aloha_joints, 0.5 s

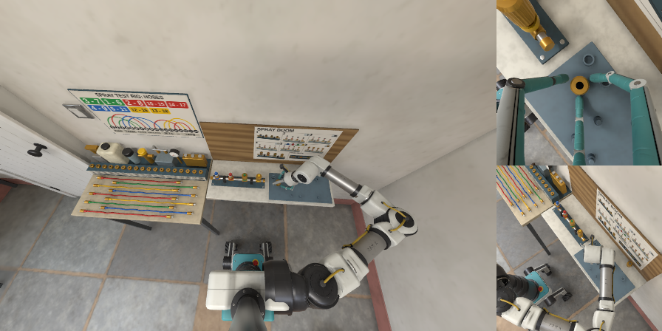R joints 84 65 -86 112 -96 65 -62, 524 -181 24, 23 27 -93, 35 -92 -18, 43, tips 0 -27 199, 24 14 199, -24 14 199. Torso joints 282. Base. Camera 123 -8 980, 47 1 -88, 1 -100 -1
[1.471, 1.135, -1.504, 1.953, -1.678, 1.137, -1.086, 0.24, 0.000, -0.027, 0.199, 0.024, 0.014, 0.199, -0.024, 0.014, 0.199, 0.282, 0.000, 0.000, 0.000]

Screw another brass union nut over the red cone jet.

[1.523, 1.020, -1.524, 1.874, -1.666, 1.310, -1.047, 0.27, 0.000, -0.030, 0.200, 0.026, 0.015, 0.199, -0.026, 0.015, 0.199, 0.282, 0.000, 0.000, 0.000]
